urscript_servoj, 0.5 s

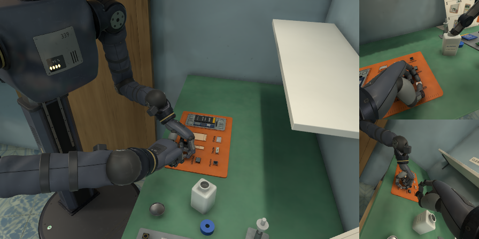R joints 77 33 -93 87 -49 40 108, 518 14 119, 5 35 -94, -12 93 34, 0, tips 33 78 95, 29 109 122, 6 40 64, -10 38 59, -22 38 54. L joints -9 12 -15 123 -4 -65 57, 463 145 4, 25 -40 -88, -89 -45 -5, 0, tips 18 -34 106, 19 -55 108, 7 -43 69, -10 -41 61, -22 -40 55. Torso joints 715. Camera 848 -370 670, -48 63 -61, 79 62 1
servoj([1.3432, 0.5786, -1.6295, 1.5266, -0.8628, 0.7049, 1.8932]) # right
rq_move(255) # right
set_thumb([0.033, 0.078, 0.095]) # right
set_index([0.029, 0.109, 0.122]) # right
set_middle([0.006, 0.040, 0.064]) # right
set_ring([-0.010, 0.038, 0.059]) # right
set_little([-0.022, 0.038, 0.054]) # right
servoj([-0.1654, 0.2140, -0.2645, 2.1544, -0.0657, -1.1311, 0.9949]) # left
rq_move(255) # left
set_thumb([0.018, -0.034, 0.106]) # left
set_index([0.019, -0.055, 0.108]) # left
set_middle([0.007, -0.043, 0.069]) # left
set_ring([-0.010, -0.041, 0.061]) # left
set_little([-0.022, -0.040, 0.055]) # left
set_torso([0.715])

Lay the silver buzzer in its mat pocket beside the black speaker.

set_index([0.029, 0.110, 0.122]) # right
servoj([-0.1667, 0.2139, -0.2644, 2.1521, -0.0661, -1.1274, 0.9951]) # left
rq_move(234) # left
set_thumb([0.018, -0.029, 0.107]) # left
set_index([0.019, -0.059, 0.108]) # left
set_little([-0.021, -0.040, 0.055]) # left
